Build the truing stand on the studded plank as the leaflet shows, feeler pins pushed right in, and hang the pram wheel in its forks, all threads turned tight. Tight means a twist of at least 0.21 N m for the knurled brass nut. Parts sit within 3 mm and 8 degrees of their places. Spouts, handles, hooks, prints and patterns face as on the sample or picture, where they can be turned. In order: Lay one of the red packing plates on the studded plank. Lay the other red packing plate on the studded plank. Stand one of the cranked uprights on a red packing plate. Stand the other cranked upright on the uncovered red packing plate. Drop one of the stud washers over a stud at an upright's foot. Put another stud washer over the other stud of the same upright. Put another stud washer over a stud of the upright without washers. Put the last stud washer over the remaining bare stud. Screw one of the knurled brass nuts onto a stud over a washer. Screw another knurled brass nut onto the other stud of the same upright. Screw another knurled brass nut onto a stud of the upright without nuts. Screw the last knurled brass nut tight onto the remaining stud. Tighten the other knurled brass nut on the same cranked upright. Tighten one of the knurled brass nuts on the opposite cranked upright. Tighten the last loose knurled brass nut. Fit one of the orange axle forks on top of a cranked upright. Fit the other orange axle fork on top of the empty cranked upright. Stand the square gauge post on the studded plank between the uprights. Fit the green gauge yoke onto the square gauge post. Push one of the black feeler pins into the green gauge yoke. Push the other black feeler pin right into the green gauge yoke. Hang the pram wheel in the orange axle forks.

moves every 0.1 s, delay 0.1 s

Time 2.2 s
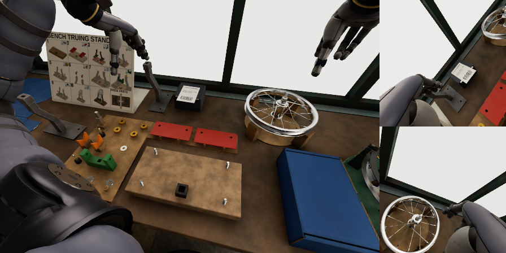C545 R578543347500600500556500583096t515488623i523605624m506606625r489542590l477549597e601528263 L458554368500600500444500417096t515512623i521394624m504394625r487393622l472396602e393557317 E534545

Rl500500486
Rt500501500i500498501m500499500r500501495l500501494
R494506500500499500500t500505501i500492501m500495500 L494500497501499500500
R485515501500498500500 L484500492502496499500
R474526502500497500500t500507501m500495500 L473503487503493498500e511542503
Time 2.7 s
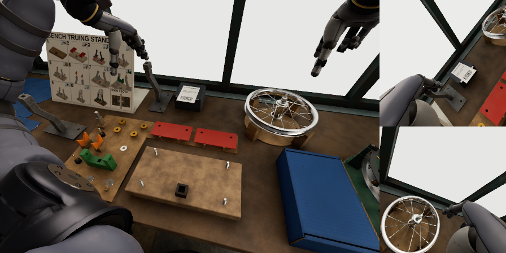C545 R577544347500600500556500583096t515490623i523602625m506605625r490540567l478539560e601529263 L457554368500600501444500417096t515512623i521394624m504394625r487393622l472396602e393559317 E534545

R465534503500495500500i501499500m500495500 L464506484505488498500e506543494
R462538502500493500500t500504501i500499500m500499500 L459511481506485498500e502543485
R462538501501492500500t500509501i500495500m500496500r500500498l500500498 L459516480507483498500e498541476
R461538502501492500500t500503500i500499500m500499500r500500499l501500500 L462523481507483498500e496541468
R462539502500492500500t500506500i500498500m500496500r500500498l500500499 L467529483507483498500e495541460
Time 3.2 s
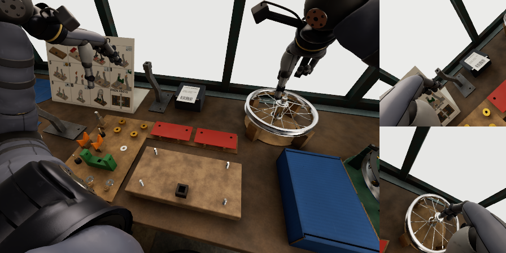C545 R560562348500600500547500588083t515499625i523595625m506599625r490540566l478539559e599538268 L440559360504599511464512407096t515512623i521394624m504394625r487393622l472396602e396583313 E534545

R461539503500491500500t500495499i500503500m501500500r500500501l500500501 L475530487505487499500e495535458
R462539503501491500500 L484527492503491499500e496525462
R462540502501491500500m500501500 L493519496502495500500e498515474
R463540502500492500500e485512510 Le499506488
R466541502500493500500e486507508
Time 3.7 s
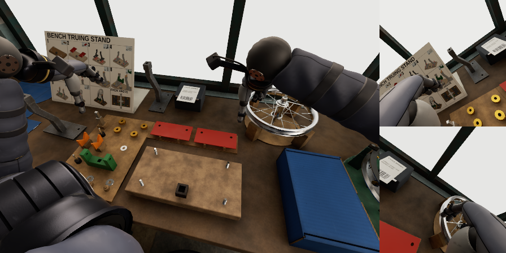C545 R539583350501600501532499595084t515497624i523597625m507597625r490540566l478539560e592549274 L428572355504598521484521403096t515512623i521394624m504394625r487393622l472396602e394599294 E534545

R469544502501493500500e486514508
R476542501501495500500e489520505
R487537501500497501500e493522503
R495523501e496519501
R499511499e499511500 L500500499
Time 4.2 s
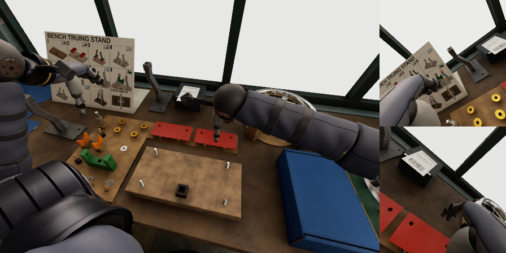C545 R525604351500600502522498598085t515497624i523597625m506597625r490540566l478539560e585557277 L428573354503598521485521403096t515512623i521394624m504394625r487393622l472396602e394599293 E534545

R500501499e500502500
Re500502500
hold
hold
R501502500
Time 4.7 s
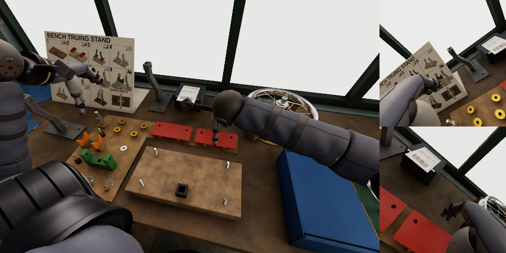C545 R525607351500600502522498598085t515497624i523597625m506597625r490540566l478539560e585560277 L428573354503598521485521403096t515512623i521394624m504394625r487393622l472396602e394599293 E534545

R501512501
R501521501
R501521501
R501515500500499499500
R500508499
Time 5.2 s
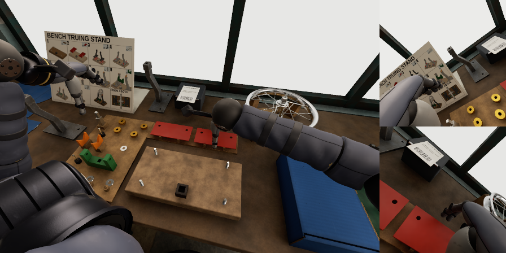C545 R525614351500600502522498598085t515497624i523597625m506597625r490540566l478539560e585564277 L428573354503598520484521403096t515512623i521394624m504394625r487393622l472396602e394599293 E534545

R499502500500500500500
hold
hold
Rt500505500i500496500m500496500
Rt500506500i500495500m500495500
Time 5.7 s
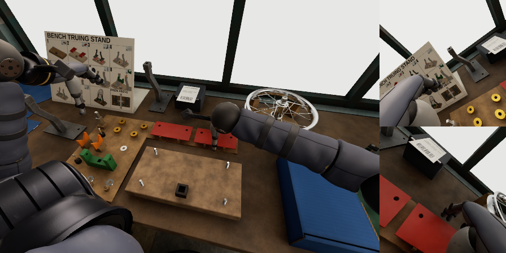C545 R525616351500600501522499598085t515497624i523597625m506597625r490540566l478539560e584565277 L428573354503598521484521403096t515512623i521394624m504394625r487393622l472396602e394599293 E534545

Rm500495500
Rt500505500i500495500m500495500
Rt500505500i500495500m500495500
Rt500505500i500495500m500495500
Rt500501500i501500500m500499500
Rt500506500i500498500m500498500r500500499l500500499
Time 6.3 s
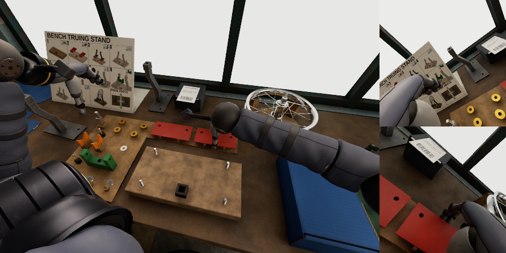C545 R525616351501600501522499598070t515504624i524589625m506589625r490540566l478539560e584565277 L428573354503598521484521403096t515512623i521394624m504394625r487393622l472396602e394599293 E534545

Rt500510500i500496500m500496499r500500497l501500497
hold
Rt500510500i500495500m500495499r500500497l501501497
Rm500495500r500500497l501500497
Rr500500497l500500498
Rr500500497l500500498
hold
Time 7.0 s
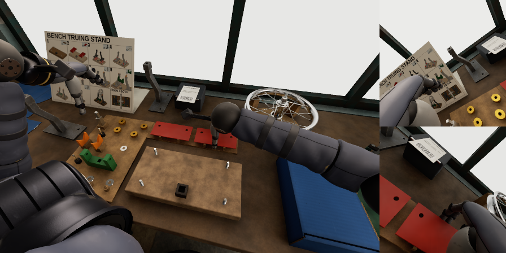C545 R525616351501600501522499598068t515505624i524588625m506588625r490540561l479539555e585565277 L428573354503598521484521403096t515512623i521394624m504394625r487393622l472396602e394599293 E534545

R500497499500499500500t501510500r500501497l500501498
R497487497500496500500
R491475494500491500500e504486500
R480472486500483500500i499496500r499501499l500501499e506483499
R471475480500476500500e505486499
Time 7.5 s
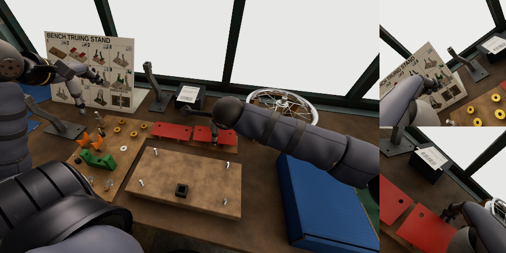C545 R522609349500600501512499599068t515505624i524588625m506588625r490541557l479540552e585562277 L428573354503598521485521403096t515512623i521394624m504394625r487393622l472396602e394599293 E534545

R468481478500473500500
R469486479500472500500r500501499l500501499
R471490480499472500500
R472491480499472501500
R472491481500472501500e497493502
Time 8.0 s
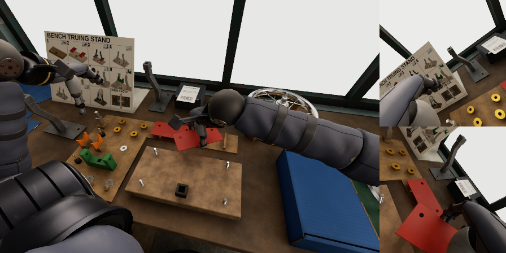C545 R506601338500600501463499593068t515505624i523589625m506588625r490542556l478542551e587558277 L428572354503598521484521403096t515512623i521394624m504394625r487393622l472396602e394599293 E534545

R472492481500473501500e496483503
R473492481500473500500e493486504
R472492480500472500500e490495505
R470492480499472500500e486493506 Le500499499
R469494479499472500500e482493507
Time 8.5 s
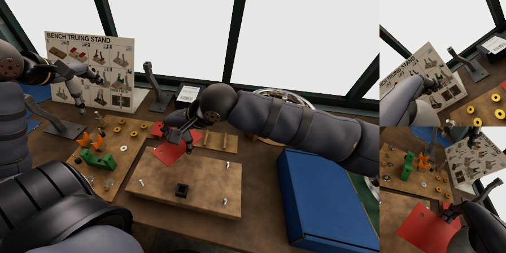C545 R491597328499600501422499563068t515505624i523589625m506588625r490542556l478542551e584553278 L428573354503598521485521403096t515512623i521394624m504394625r487393622l472396602e394599293 E534545

R466497476500473500500e478501508
R464502475500474501500e475502508
R473514481500480501500e482502505
R485522490500488500500
R495517496500495500500
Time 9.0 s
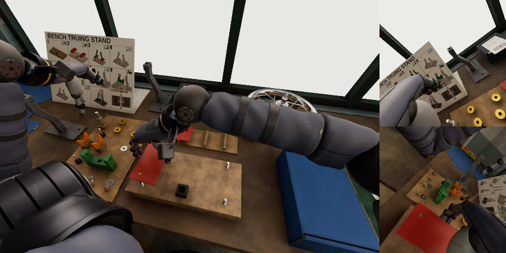C545 R475600317499600500403499524068t515506624i523589625m506588625r490542556l478542551e573552282 L428573354503598521485521403096t515512623i521394624m504394625r487393622l472396602e395599293 E534545

hold
hold
hold
R500500500
R500502500
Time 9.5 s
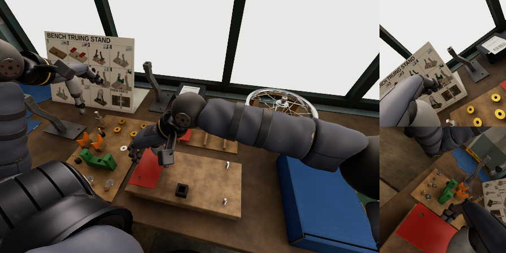C545 R474602317499600500402499522068t515506624i523589625m506588625r490542556l478542551e572554283 L428573354503598521484521403096t515512623i521394624m504394625r487393622l472396602e394599293 E534545

R500504500501500500500
R500506500
R500506500502500500500
R501504500
R501503500
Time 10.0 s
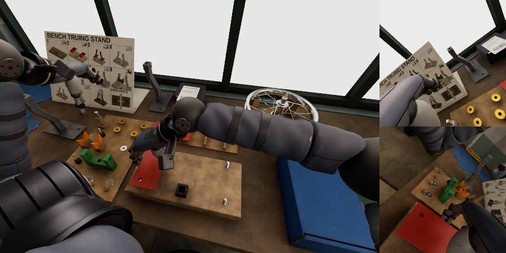C545 R474605317499600502402499522068t515506624i523589625m506588625r490542556l478542551e572555282 L428573354503598521485521403096t515512623i521394624m504394625r487393622l472396602e394599293 E534545

hold
R499500500
hold
R499500499
hold
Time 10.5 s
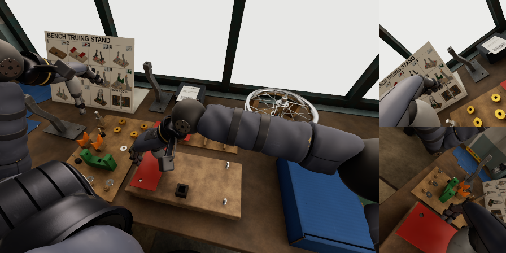C545 R474606317499600502402499522068t515506624i523589625m506588625r490542556l478542551e572556282 L428573354503598521485521403096t515512623i521394624m504394625r487393622l472396602e394599293 E534545

hold
R501500499
hold
R502500500
hold
R501500501
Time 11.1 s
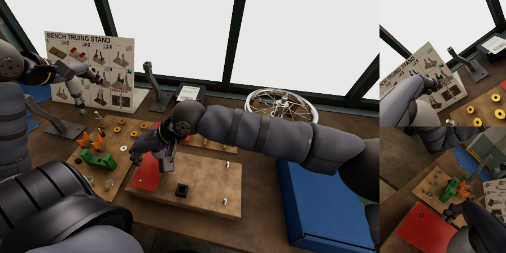C545 R474606317499600502402499522068t515506624i523589625m506588625r490542556l478542551e572556282 L428573354503598521484521403096t515512623i521394624m504394625r487393622l472396602e394599293 E534545

R500501501
hold
R499502499
R500504499
R500505499
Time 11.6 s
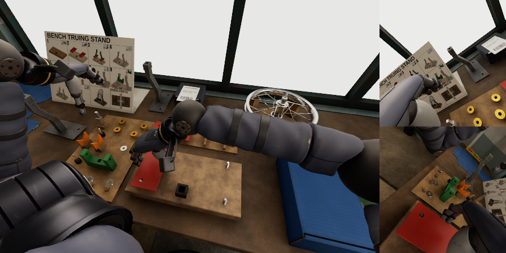C545 R474607317499600502402499522068t515506624i523589625m506589625r490542556l478542551e572556282 L428573354503598521484521403096t515512623i521394624m504394625r487393622l472396602e394599293 E534545

R500505500
R500506500
R500506500
R500505500
R500505500e499506500
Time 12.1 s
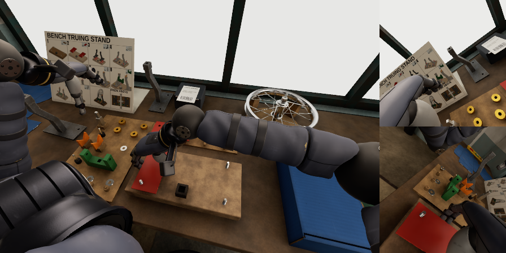C545 R474610317499600502402499522068t515506624i523589625m506589625r490542556l478542551e572558282 L428573354503598521485521403096t515512623i521394624m504394625r487393622l472396602e394599293 E534545

Re499506500
hold
R500500500
hold
hold
hold
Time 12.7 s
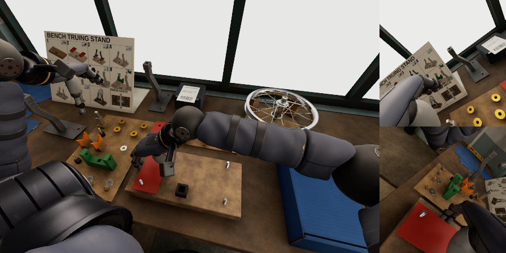C545 R474610317499600502402499522068t515506624i523589625m506589625r490542556l478542551e572560282 L428572354503598521484521403096t515512623i521394624m504394625r487393622l472396602e394599293 E534545

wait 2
Rt500506500i500497500m500497500
Rt500501500i500499500m500499500
Rt500499500i500501500m500501500
Rt500497500i500503500m500503500
Rt500496500i500504500m500504500
Rt500492500i500507500m500507500r500499502l500499501
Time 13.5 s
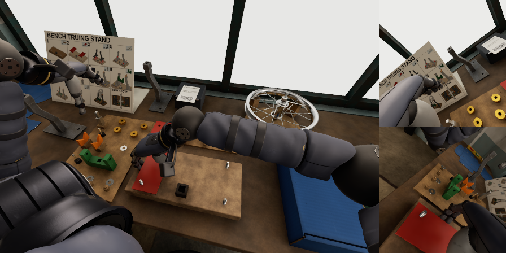C545 R474610317499600502402499522071t515504624i523590625m506590625r490542556l478542551e572560282 L428572354503598521484521403096t515512623i521394624m504394625r487393622l472396602e394599293 E534545

Rt500493500r500500504l500498503
Rt500496500r500499503l501498506
Rr500499506l500499504
Rt500501500l500500502
Rr500500504l500500502
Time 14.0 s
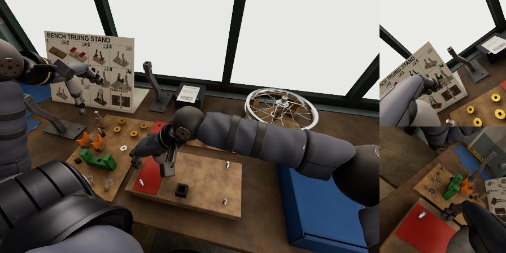C545 R474611317499600502402499522086t515496624i523597625m506597625r490541561l478540556e572560282 L428572354503598521484521403096t515512623i521394624m504394625r487393622l472396602e394599293 E534545

Rr500500502
R501497500r500500502
R501491499l501500501
R500483499
R500475500
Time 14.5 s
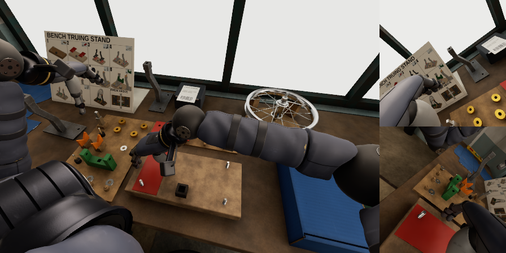C545 R474609317499600502402499522085t515497624i523597625m506597625r490540566l478540558e572559282 L428572354503598521484521403096t515512623i521394624m504394625r487393622l472396602e394599293 E534545

R500476500l500499501
R500486500
hold
R500500500
hold
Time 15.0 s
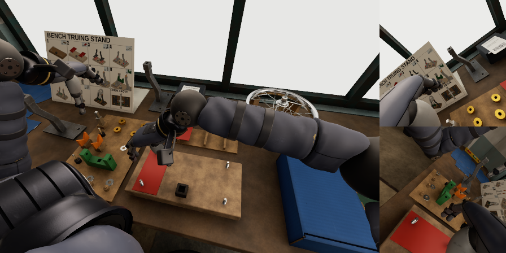C545 R474600317499600502402499522085t515497624i523597625m506597625r490540566l478539559e572555283 L428572354503598521484521403096t515512623i521394624m504394625r487393622l472396602e394599293 E534545

hold
Li501500500r500507501l500501500
Li502500500m501500500r500533498l502518507
Lm502500500r502561474l505549500
Li502500500r502554453l507562474
Lr504529453l505542454
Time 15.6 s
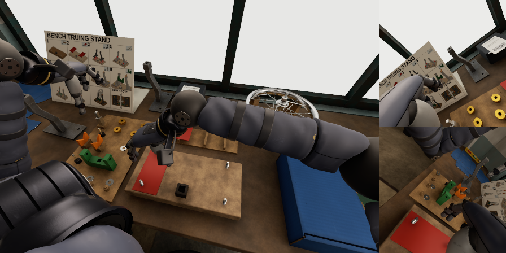C545 R474600317499600502402499522085t515497624i523597625m506597625r490540566l478539559e572555282 L428572354503598521485521403096t515512623i523394624m505394625r487446607l474433608e394599293 E534545

Lr502506473
Lr500501491l501500481
Lr500500495l501499493
R500496500e498494501
R500487500
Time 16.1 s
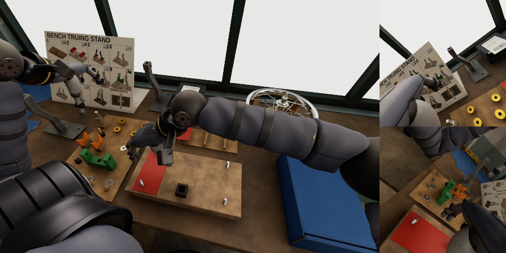C545 R474600317499600502402499522085t515497624i523597625m506597625r490540566l478539559e572555282 L428572354503598521485521403096t515512623i524395624m506394625r490460568l479461560e394599293 E534545

R500479499e499483500
R500476499e500476499
R500480500e499478499
R500489500
hold
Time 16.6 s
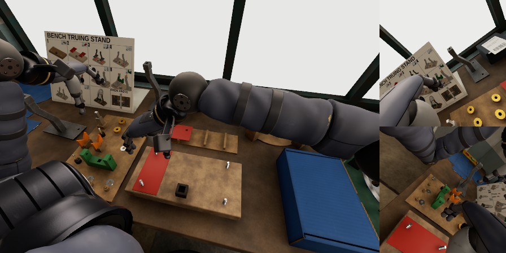C545 R474591317499600502402499522085t515497624i523597625m506597625r490540566l478539559e572546282 L428573354503598521485521403096t515512623i524395624m506394625r490460567l479461560e394599293 E534545

hold
R505487499500502500500e504487497 L512500501t500497501i500506501m500503500e494491500
R512474497500504500500e511470492 L525500502499500500500t500495501i500508501m500505500e487480500
R526469493501507500500e525466486 L538500503498501501500m500505500e482467504
R540472489501510500500e538473480 L546501504497501501500t500494501i500503500m500505500e485461514
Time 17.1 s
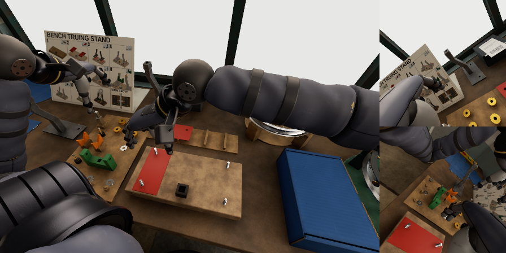C545 R477584316499600503403499525085t515497624i523597625m506597625r490540566l478539559e574539281 L435573355503598519485520403094t515508624i524402625m506398625r490460567l479461560e392595293 E534545

R550479487501512500500e546480474 L551504505496501500500t500497500i499500500m501500500e491459524
R553486487501513501500e548485470 L551506506496501500500t500493501i500503500m500503500r500499499
R553491486501514501500e547488466 L550508506496502500500t500498500i500501500m500503500
R554493485501515500500e544495465 L549511506496502500500t500496500i500502500
R554495485501516500500 L547516505496502500500t500501500i500498500
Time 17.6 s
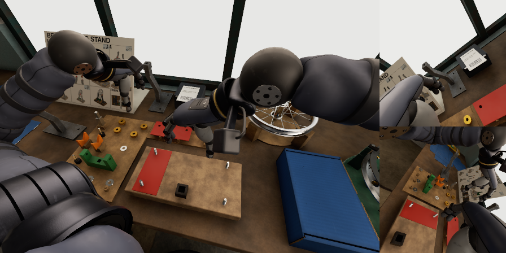C545 R504575309499600506412496548085t515497624i523597625m506597625r490540566l478539559e597529266 L461576358502599512482512402083t515502625i524405625m506402625r490460566l479461560e387572305 E534545

R554495486501516500500 L544522505496501500500
R554494486501517500500 L538529505496501500500i500499500
R554494485501517500500 L531537504496501500500
R554494485501518500500 L522543503497501500500
R553494486502519500500e525499448 L514545502497501500500
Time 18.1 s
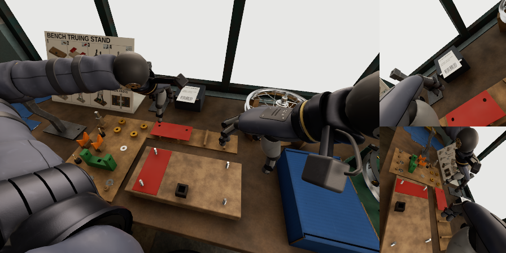C545 R533572301500600508431494572085t515497624i523597625m506597625r490540566l478539559e618528243 L481592360500600504480504402085t515503625i524403625m506403625r490459566l479461560e394546319 E534545

R553494486502519500500e520499447 L506539501498501500500
R553494486501520500500 L502530500
R554494485501520500500 L500517500
R554495485502520500500
R553495484502520500500
